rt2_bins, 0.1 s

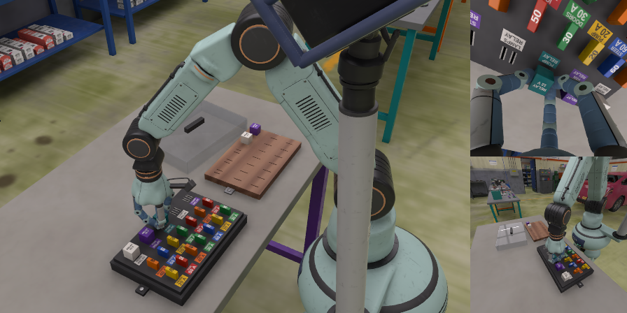R 411 163 65, -1 0 -100, 0 100 0, 13, tips 0 -30 145, 5 5 145, -5 5 144. Base. Camera -170 766 904, 40 -68 -62, -86 -51 0

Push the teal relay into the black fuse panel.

0 128 128 124 128 128 128 181 128 128 128 128 128 128 128 128 128 128 128 128
